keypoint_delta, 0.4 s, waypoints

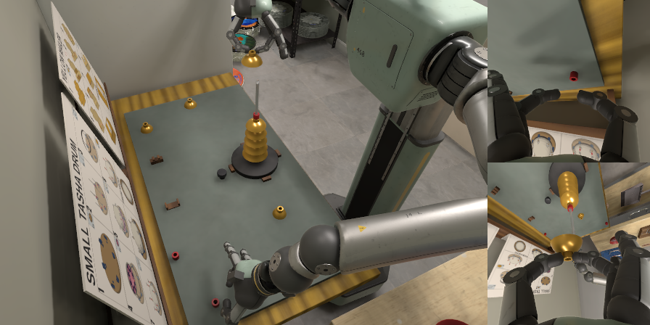R 23 427 760, 1 85 -53, 100 -2 -3, 11, tips 0 -17 129, 23 78 145, 0 12 131, -23 78 145. L -38 728 274, -51 85 14, -13 9 -99, 24, tips 0 22 129, 23 -100 131, 0 -20 131, -23 -102 130. Base. Camera 1680, 0 74 67, 100 0 0

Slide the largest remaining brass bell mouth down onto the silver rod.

R503491459534500499511500506t500508496i500500500m500487493r500499500 L492514497498500497497500497t500500500i500497497m500500500r500500500 B500500500
